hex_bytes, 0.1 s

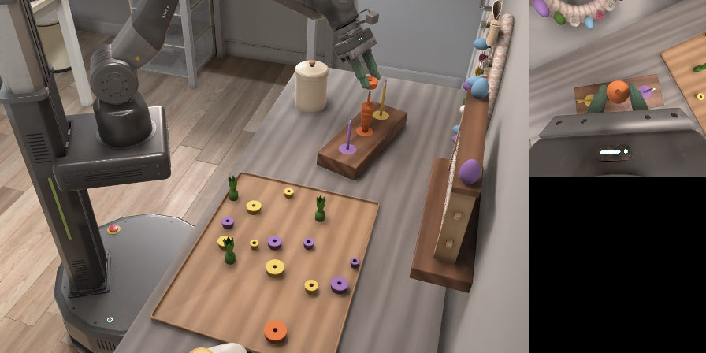R 265 718 1243, 44 82 -38, -65 0 -76, 39. Base. Camera 934, -1 64 77, 100 1 0

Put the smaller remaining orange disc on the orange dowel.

7CE7E482C80B8067DBBA6800800800
